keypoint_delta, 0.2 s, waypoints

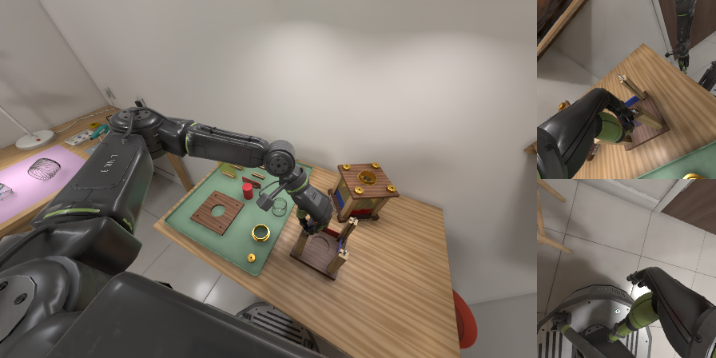R 268 979 -258, -37 77 52, 52 64 -57, 96, tips 15 -12 123, 21 106 124, 4 106 125, -13 107 122, -28 104 102. L 110 452 228, 0 100 -1, -88 1 48, 0, tips 15 -39 124, 24 -52 125, 5 -53 125, -10 -43 56, -22 -41 51. Base. Head 19 48. Camera 1424, 0 74 67, 100 0 0

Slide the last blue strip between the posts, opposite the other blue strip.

R500500500i500500500r500500500 L500531500499500500499500500t503486495i498508496m500506497r500500500l501501501 B500500500
